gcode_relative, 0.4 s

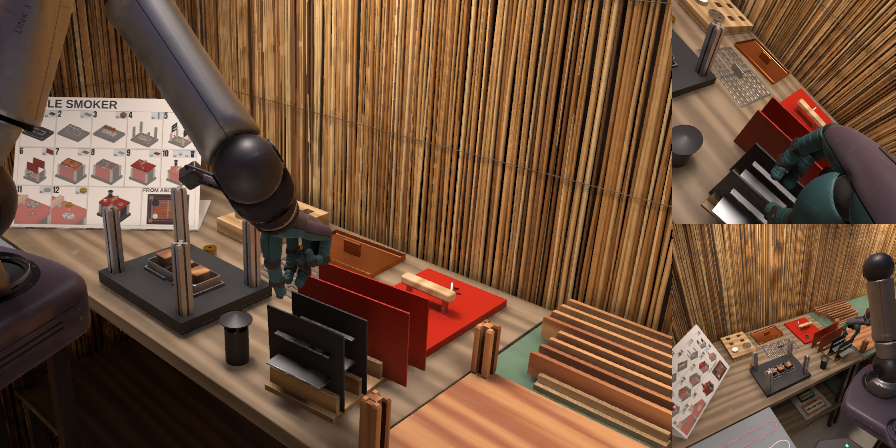R 310 -287 194, 4 3 -100, 100 -4 4, 20, tips 15 29 124, 24 64 125, 6 65 125, -10 41 66, -21 39 60. Base. Camera -473 -705 654, 84 37 -39, 41 -91 2

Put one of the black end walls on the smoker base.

G91 G1 X5.0 Y-14.3 Z-14.0 A-1.0 B0.1 C-5.9 S20.5
